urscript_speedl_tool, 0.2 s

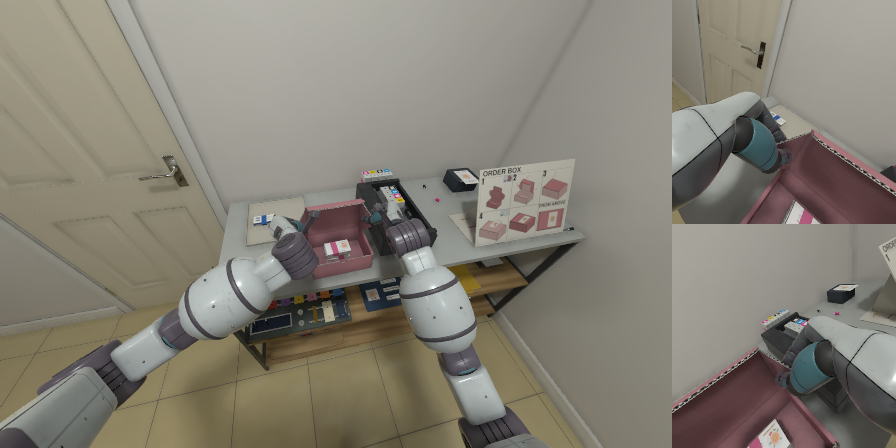R 111 535 574, -57 64 51, 64 -3 77, 0, tips 22 47 152, 25 67 155, 8 55 85. L -120 528 524, 31 65 69, 90 3 -43, 0, tips 21 -46 152, 25 -64 155, 9 -55 82. Base. Head 0 45. Camera 699, 0 70 71, 100 0 0

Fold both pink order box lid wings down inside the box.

speedl(in_tool([0.023, -0.089, 0.021, -0.08, 0.02, 0.08]), a=5) # right
rq_move(255) # right
set_thumb([0.000, 0.000, 0.000]) # right
set_index([0.005, -0.001, 0.000]) # right
set_middle([0.000, 0.000, -0.018]) # right
speedl(in_tool([0.019, 0.085, 0.026, 0.12, 0.03, -0.04]), a=5) # left
rq_move(255) # left
set_thumb([0.000, 0.000, 0.000]) # left
set_index([0.000, 0.000, 0.000]) # left
set_middle([0.000, 0.000, -0.011]) # left
set_base([0.000, 0.000, 0.00])
set_head([0.00, 0.00])
